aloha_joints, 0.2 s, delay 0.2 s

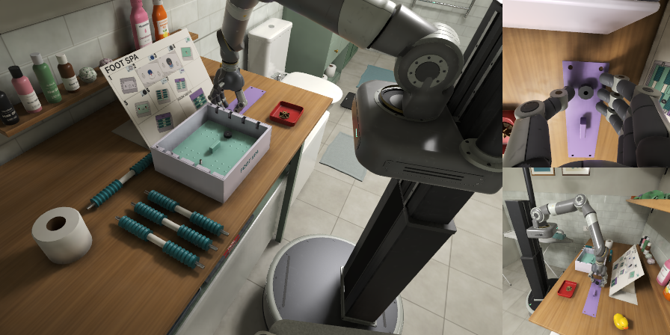R joints 11 69 -36 85 40 50 -64, 567 -350 33, 2 -1 -100, 95 -31 2, 40, tips 0 -33 176, 30 31 178, 0 30 178, -30 31 178. Torso joints 921. Base. Camera 317 683 731, 10 -71 -69, -98 -19 6
[0.187, 1.203, -0.623, 1.475, 0.695, 0.879, -1.113, 0.26, 0.000, -0.033, 0.176, 0.030, 0.031, 0.178, 0.000, 0.030, 0.178, -0.030, 0.031, 0.178, 0.921, 0.000, 0.000, 0.000]

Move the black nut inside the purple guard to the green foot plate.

[0.188, 1.207, -0.619, 1.478, 0.706, 0.868, -1.117, 0.25, 0.000, -0.029, 0.176, 0.030, 0.028, 0.178, 0.000, 0.028, 0.179, -0.030, 0.031, 0.178, 0.921, 0.000, 0.000, 0.000]
